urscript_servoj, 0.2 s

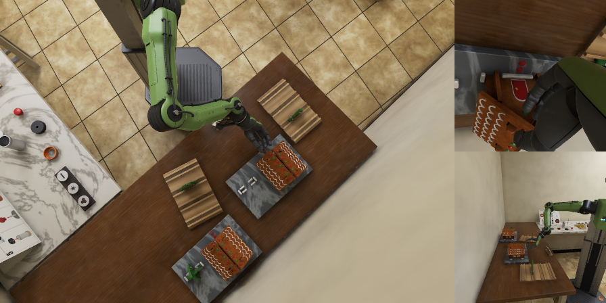R joints -43 88 112 -50 -28, 409 -568 133, 50 -86 -13, 38 35 -85, 23, tips 16 22 124, 22 62 123, 5 59 120, -12 73 122. Torso joints 779. Base. Camera 260 -776 1397, 1 16 -99, 100 -3 0
servoj([-0.7570, 1.5322, 1.9507, -0.8744, -0.4827])
rq_move(194)
set_thumb([0.016, 0.022, 0.124])
set_index([0.022, 0.062, 0.123])
set_middle([0.005, 0.059, 0.120])
set_ring([-0.012, 0.073, 0.122])
set_torso([0.779])
set_base([0.000, 0.000, 0.0000])

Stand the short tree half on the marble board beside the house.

servoj([-0.6925, 1.5129, 2.0290, -0.9928, -0.4962])
rq_move(200)
set_thumb([0.015, 0.026, 0.124])
set_base([0.000, 0.000, 0.0003])
